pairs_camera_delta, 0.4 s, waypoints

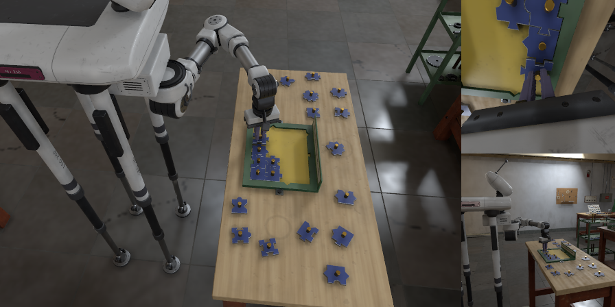R 105 -66 1169, 1 62 78, -96 22 -17, 11. Base. Camera 916, 0 -62 -78

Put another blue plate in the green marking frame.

position x=+1 y=+2 z=+3 rotation rx=+0.0 ry=-0.2 rz=-0.2 grip=-11 | base forward=+0 left=+0 turn_left=+0.0
